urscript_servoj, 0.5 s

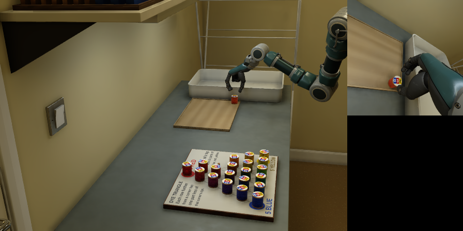R joints -21 16 86 106 22 -78 4, 61 -672 83, 1 -5 -100, 21 -98 5, 35, tips 15 22 124, 24 72 125, 7 72 125, -10 40 66, -22 39 59. Torso joints 792. Base. Camera 1589 512 708, -64 -68 -37, -72 69 -4
servoj([-0.3646, 0.2786, 1.4937, 1.8464, 0.3821, -1.3538, 0.0712])
rq_move(161)
set_thumb([0.015, 0.022, 0.124])
set_index([0.024, 0.072, 0.125])
set_middle([0.007, 0.072, 0.125])
set_ring([-0.010, 0.040, 0.066])
set_little([-0.022, 0.039, 0.059])
set_torso([0.792])
set_base([0.000, 0.000, 0.0000])

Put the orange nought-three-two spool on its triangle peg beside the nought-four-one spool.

servoj([-0.3550, 0.2561, 1.4782, 1.8098, 0.3713, -1.2963, 0.0585])
rq_move(153)
set_thumb([0.015, 0.020, 0.124])
set_index([0.024, 0.073, 0.125])
set_middle([0.007, 0.074, 0.125])
set_little([-0.021, 0.039, 0.059])
